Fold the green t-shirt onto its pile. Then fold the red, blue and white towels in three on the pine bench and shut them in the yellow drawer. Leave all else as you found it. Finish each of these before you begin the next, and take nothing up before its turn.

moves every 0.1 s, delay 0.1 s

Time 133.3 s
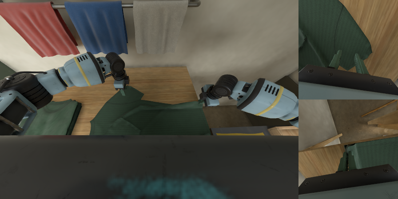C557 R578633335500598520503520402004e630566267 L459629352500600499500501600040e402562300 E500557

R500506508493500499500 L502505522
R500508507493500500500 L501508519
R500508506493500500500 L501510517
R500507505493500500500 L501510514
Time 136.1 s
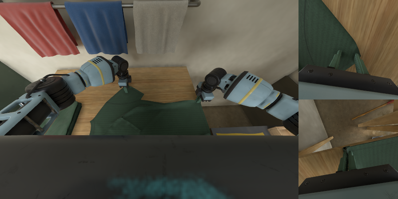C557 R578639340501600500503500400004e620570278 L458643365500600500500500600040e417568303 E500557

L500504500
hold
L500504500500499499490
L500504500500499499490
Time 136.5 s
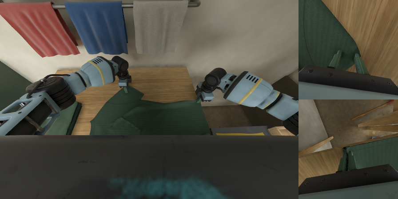C557 R578639340501600500503500400004e620570278 L458643366500600500500500600040e417569303 E500557

L499504500500500500500
L499504500500500501504
L499504500500500500497
hold
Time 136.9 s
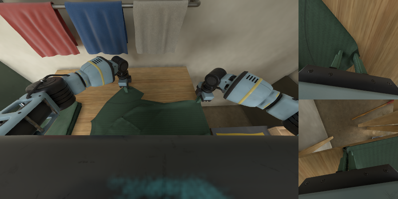C557 R578639340501600500503500400004e620570278 L458643366500600500500500600034e417569303 E500557

hold
hold
L500504499499500501490
L499504499499500501490
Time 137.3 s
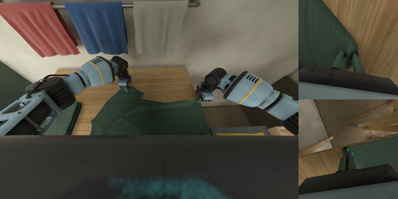C557 R578639340501600500503500400004e620570278 L458643366501600500500500600028e417569303 E500557

L499504500500500500504
hold
L499504499500500500490
L499504499500500500490
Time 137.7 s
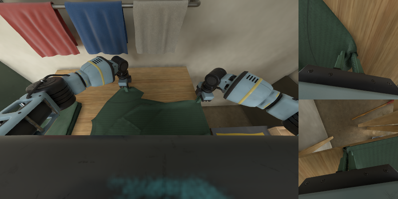C557 R578639340501600500503500400004e620570278 L458643366500600500500500600022e417569303 E500557

hold
L500504500500500501504
L500504500499500501497
L500504499499500500500
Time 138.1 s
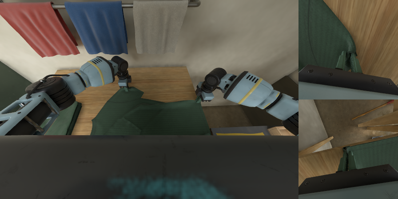C557 R578639340501600500503500400004e620570278 L458643366500600501500499600016e417569303 E500557

hold
L499504499
L499504499500500500495
L499504499500500500495
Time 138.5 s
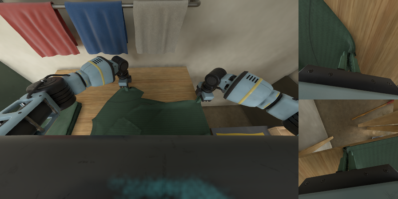C557 R578639340501600500503500400004e620570278 L458643366500600500500500600009e417569303 E500557

hold
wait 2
L499504499499500500490
hold
hold
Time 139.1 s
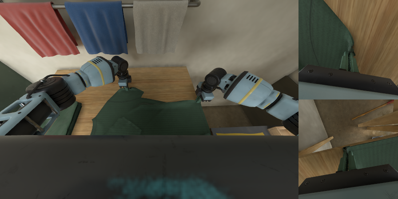C557 R578639340501600500503500400004e620570278 L458643366501600500500500600004e417569303 E500557

L499505499500500501500
L499504500
L497502500
L495500500
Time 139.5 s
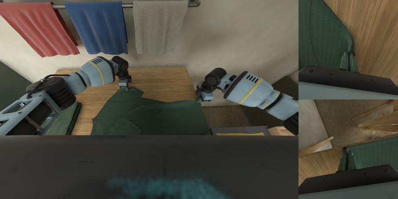C557 R578639340501600500503500400004e620570278 L458643366500600500500500600004e417569303 E500557

L493498500
L492496501
L492497501500499500500
L490498502
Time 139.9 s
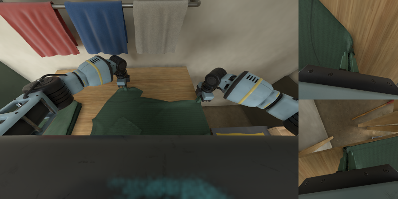C557 R578639340501600500503500400004e620570278 L456642366500600500500500600004e415568303 E500557

L489499502499499500500
L489499503500498500500
L492500502
L495500501
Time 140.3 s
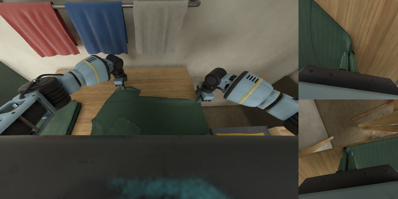C557 R578639340501600500503500400004e620570278 L451641367500600500497500600004e413568302 E500557

hold
hold
L499501500
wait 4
R500499500 L500498500
R500498499501500500500 L500495499
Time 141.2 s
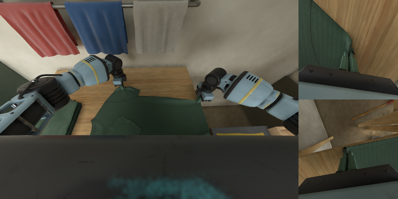C557 R578639340501600500503500400004e620570278 L450642367500600500497500600004e412568302 E500557

R500497499503500500500 L500490497
R500496498504500501500 L500485494501500501500
R500494497504500501500 L500479491
R500492496505500500500 L500476488501500500500
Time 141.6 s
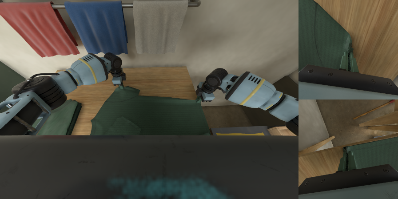C557 R578638339500600503503503400004e622569276 L450637366499600501497499600004e409566302 E500557

R500491495506501500500 L500473483502500499500
R501490493507501500500 L500471478502500500500e474486492
R500490492508500500500 L500471474502500500500
R500491491508500501500 L501473470501500500500
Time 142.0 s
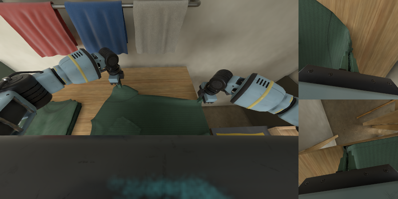C557 R578634337500599512502512401004e626568272 L450626359499600505497495600004e400562299 E500557

R500492490507500501500 L500476468501500500500
R500492490507500500500 L500479466502500500500
R500494489507500500500 L500483464502501500500
R500496489508500501500 L500486462502501500500
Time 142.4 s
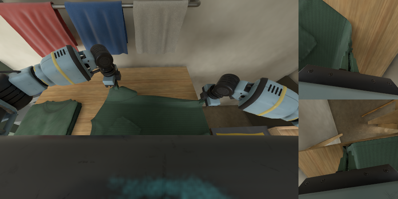C557 R578630333500597524502524403004e631565266 L450615346499600508497492600004e389558294 E500557

R500497488508500501500 L501490461
R500497488508500500500 L501495460501500500500e484496488
R500499488508500500500 L501499460502500500500
R500500488507501500500 L500502460502500500500
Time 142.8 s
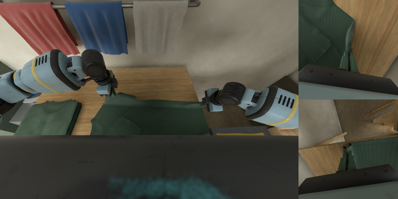C557 R578629328500594535502535406004e635564259 L451610329500599512498488599004e382556289 E500557

R500502488507501500500 L500507460502500500500
R500503488508500500500 L500511462502500500500
R500504488508500501500 L500514464502500500500
R500505489508500501500 L500517466502500501500
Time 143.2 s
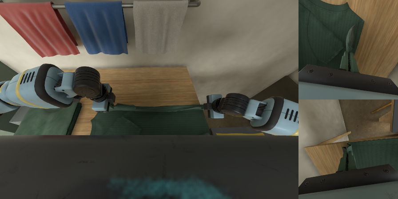C557 R578629323500589545502545411004e637563253 L451612313500599516498484599004e377558283 E500557

R500507490508500500500 L500521468502500500500
R500508491508500500500 L500524470502500500500
R500508492508500500500 L500527473502500500500
R500508492507500500500 L500528477503500500500
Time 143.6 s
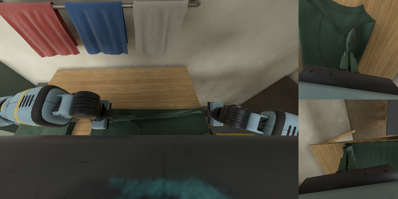C557 R578632319500583556501556417004e639563248 L451621299500598519498481598004e374564279 E500557

R500509494507500500500 L500528482e500514492
R500508496506500501500 L500525486502500500500
R499507497505500501500 L500521490502501500500
R500506497504500500500 L500517494
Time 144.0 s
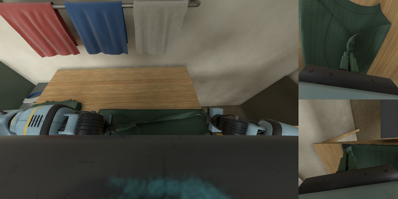C557 R578636316499577564501564423004e639564245 L451633290499598522499478598004e374571275 E500557

R500504498 L500512497501500500500
R500502500502500500500 L500507498
L500503499
hold
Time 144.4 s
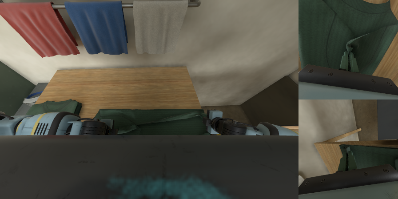C557 R578637316499574567501567426004e639565244 L451638288500597524499476597004e375574273 E500557

hold
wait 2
R500499500497501500511 L500499500499500500532
R500498501493501500500 L500498501498500500500
R500496502490500499500 L500498501497500500500
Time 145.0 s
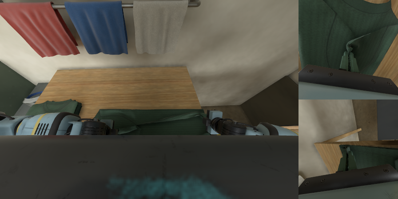C557 R578637316500575566500566425010e639565244 L451638288500597523499477597004e375574273 E500557

R501495502487500499525 L500498501496500500500
R501496502486500500500 L500498501495500500500
R500498501485500500500e498495514 L500499501495500499500
R500501501486500499500 L500501501495500500500
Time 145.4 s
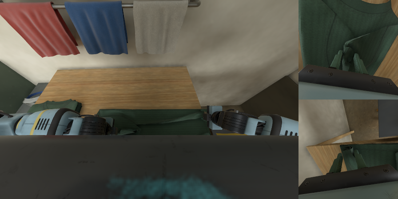C557 R579636316500586552500552414040e639564248 L451637289500598517499483598036e375573274 E500557

R500502502486500499500 L499502502494500500500
R500503501486500500500 L500503502493500500500
R500503501486500500500 L500503502494499500500
R500504501487500500500 L501503501494500500500
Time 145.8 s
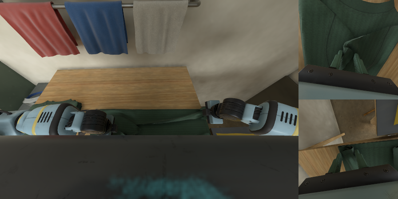C557 R579636316501595532501532405040e637563254 L451638289500600509499491600036e375572275 E500557

R500504500487500500500 L500503501494500500500
R500503499488500500500 L500502500495500500500
R500503499490500500500 L500501499497500500500
R501503497491500500500 L500501497498500500500
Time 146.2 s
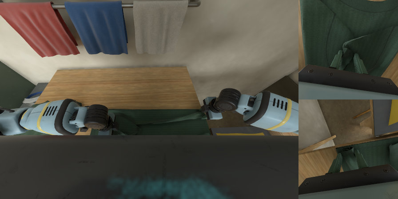C557 R578638316500599514501514401040e634565260 L451639290500600500499500600036e376572276 E500557

R501503494492500500500 L500501495
R500502493494500500500 L500501493499500500500
R500501493496500500500 L500501492498500500500
R500500491497500500500 L500501491
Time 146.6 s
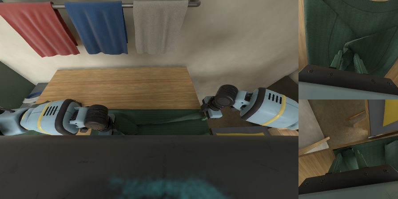C557 R578639314500600502501502400040e632566262 L451640288500600498499502600036e376572276 E500557

R500500490 L500501490499500500500
R500500488 L500501489498500500500
R500500487 L500501489
R499500487 L500501488499500500500
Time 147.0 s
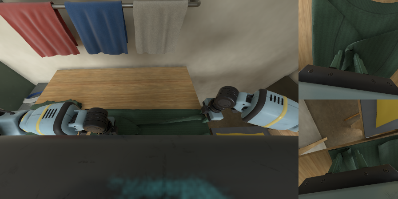C557 R578639310500600499501499400040e633566260 L451640284500600496499504600036e375573275 E500557

R499500487 L500501488498500500500e499499500
R500500486 L500500488
R500500486 L500500489498500500500
R500500486 L500501489
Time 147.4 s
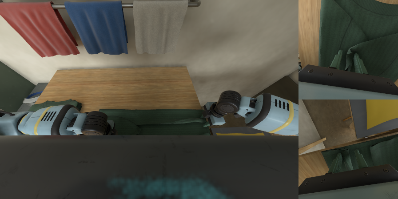C557 R578639304500600500501500400040e635565257 L451640279500600494499506600036e375573275 E500557

R499500487 L500501490499500500500
R499500488 L501500490498500500500
R500500490 L501500491498500500504
R501500491 L500500493498500500500
